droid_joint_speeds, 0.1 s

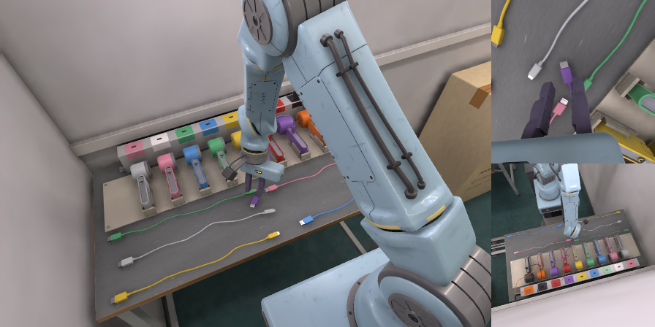R joints -19 40 -11 119 28 45 9, 449 128 56, -22 25 -94, 73 68 1, 24. Torso joints 527. Base. Camera 18 260 640, 65 -19 -73, -36 -93 -8

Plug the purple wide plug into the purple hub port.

[-0.10, 0.15, 0.05, 0.09, 0.22, -0.52, 0.02, 0.67, 0.000, 0.000, 0.000, 0.00]
